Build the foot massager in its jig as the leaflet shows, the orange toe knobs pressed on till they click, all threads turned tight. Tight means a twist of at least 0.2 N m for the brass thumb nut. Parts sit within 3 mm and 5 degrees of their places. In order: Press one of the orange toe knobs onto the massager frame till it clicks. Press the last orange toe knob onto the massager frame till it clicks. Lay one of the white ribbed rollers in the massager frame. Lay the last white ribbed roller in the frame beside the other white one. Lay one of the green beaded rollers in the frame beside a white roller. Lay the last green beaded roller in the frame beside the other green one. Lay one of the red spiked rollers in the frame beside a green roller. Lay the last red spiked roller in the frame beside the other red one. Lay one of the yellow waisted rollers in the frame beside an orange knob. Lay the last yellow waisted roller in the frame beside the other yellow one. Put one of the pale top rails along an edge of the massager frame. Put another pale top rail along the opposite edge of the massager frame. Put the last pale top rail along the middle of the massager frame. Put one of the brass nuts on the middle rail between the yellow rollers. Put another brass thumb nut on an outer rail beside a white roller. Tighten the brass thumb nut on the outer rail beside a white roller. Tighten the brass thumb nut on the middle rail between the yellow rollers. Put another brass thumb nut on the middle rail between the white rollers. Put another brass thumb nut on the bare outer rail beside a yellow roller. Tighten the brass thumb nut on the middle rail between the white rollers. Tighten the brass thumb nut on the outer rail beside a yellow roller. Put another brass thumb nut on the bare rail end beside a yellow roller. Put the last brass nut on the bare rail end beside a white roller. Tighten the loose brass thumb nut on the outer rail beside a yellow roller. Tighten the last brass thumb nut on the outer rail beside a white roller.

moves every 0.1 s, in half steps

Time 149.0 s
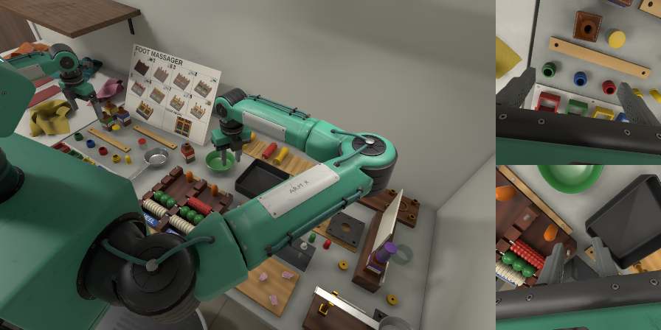C546 R498660404500600499593500538038e560591337 L357665460500600500592500462110e287617400

R582500598502562499500e488504520
R582500598502562499503e483502527
R584500597502562499500e478506533
R581502594502560499500e473512540
R578508594502558499500e467512545
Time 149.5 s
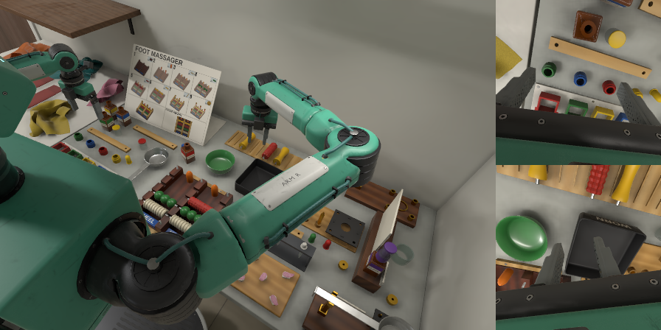C546 R519661430500600499598500483041e556593344 L357665460500600500592500462110e287617400

R574516589502556499500
R566530578502550499500
R553546563502540499500
R533568538502524499500
R511580514502510499500
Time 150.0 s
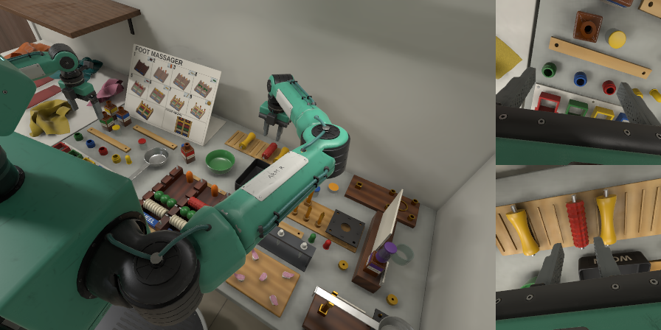C546 R533672446499600499586500450041e547601355 L357665460500600500592500462110e287617400

R500568500e487532513
R500546497
R500520497
hold
hold
hold
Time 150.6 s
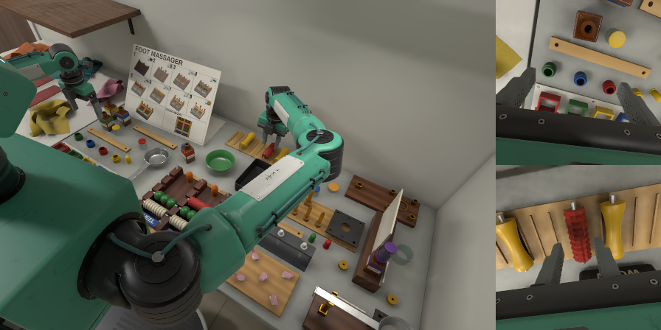C546 R533681446500600500586500450041e545605356 L357665460500600500592500462110e287618400

hold
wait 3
R503514497502502499500
R503530497502504499500
R503538497
R502536499
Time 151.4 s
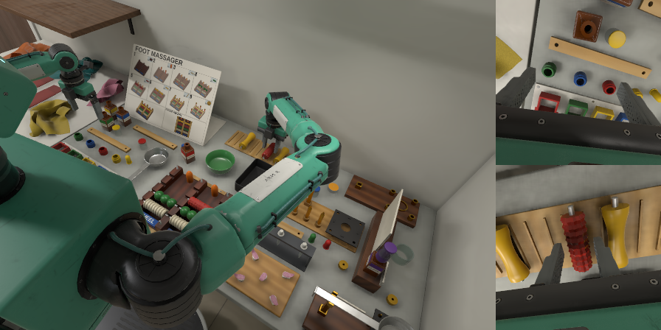C546 R533687446500600500585500448041e545608356 L357665460500600500592500462110e287618400

R500524497
R500510497500500500460
hold
hold
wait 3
R500482497
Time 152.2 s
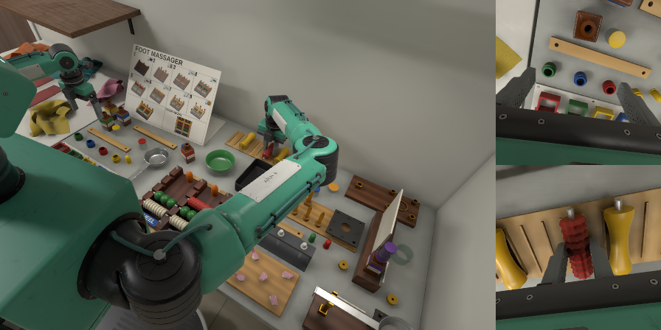C546 R533690446500600500585500448030e544610357 L357665460500600500592500462110e287618400

R500460497
R500422497e505458496
R499394496
R495384494500498500500
R483400485500490500500
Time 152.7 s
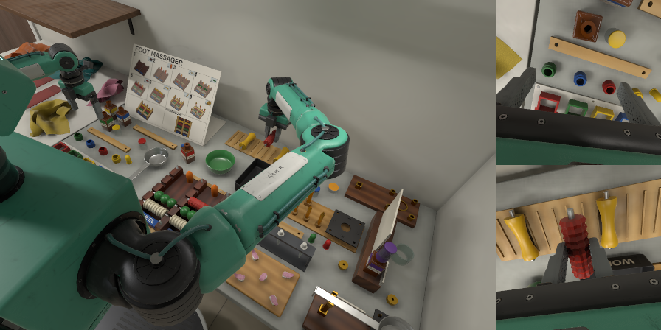C546 R533670446500600500586500448030e547600355 L357665460500600500592500462110e287617400

R453422464499474498500e513458482
R420448439497456497500e515460480
R397470424496444498500e513472482
R390486422496440498500e507484489
R389496420496440498500e498492501
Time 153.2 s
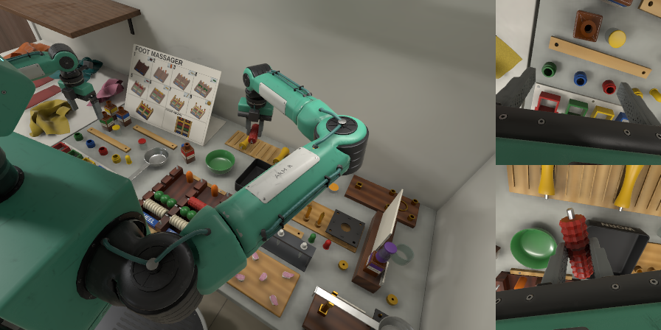C546 R512657431503600499599497485030e551590349 L357665460500600500592500462110e287617400

R389500420493440498500e494492505
R389500420493440498500e487492513
R386500420493438498500e481494521
R385498418493438498500e473496530
R385500418492438499500e463496537
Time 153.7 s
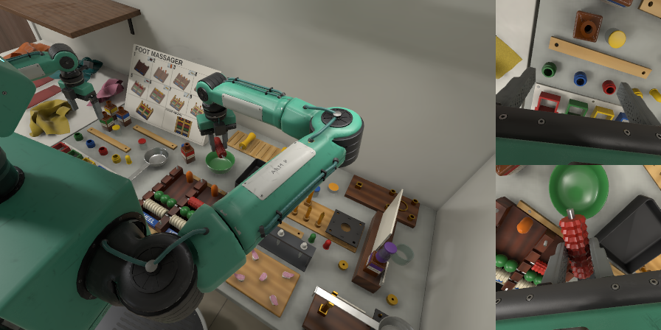C546 R485657413507600497594495534030e547588352 L357665460500600500592500462110e287617400

R386504420493440501500e457502542
R393510425493442501500e450502546
R400526427492446499500
R412544435492452499500
R434568450494464502500
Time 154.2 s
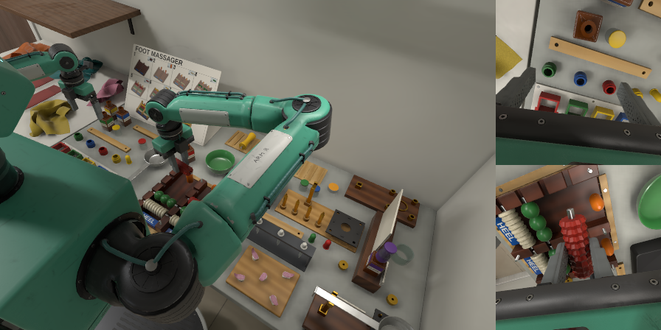C546 R455663392511599494561498580030e534590364 L357665460500600500592500462110e287617400

R460580470497478503500
R482572484498490501500
R495550494
R500524497
hold
